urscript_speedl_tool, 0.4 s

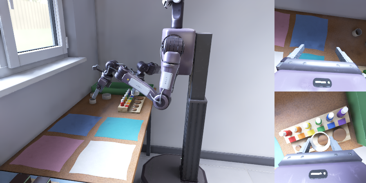R -14 497 1444, -25 96 11, 41 0 91, 63. L -250 421 1179, -49 87 8, 15 -1 99, 110. Base. Camera 606, 0 33 95, 100 -1 0

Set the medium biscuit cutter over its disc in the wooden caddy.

speedl(in_tool([-0.070, 0.027, 0.108, 0.00, 0.00, 0.00]), a=5) # right
rq_move(115) # right
speedl(in_tool([0.000, 0.001, 0.000, 0.00, 0.00, 0.00]), a=5) # left
rq_move(0) # left
set_base([0.000, 0.000, 0.000])
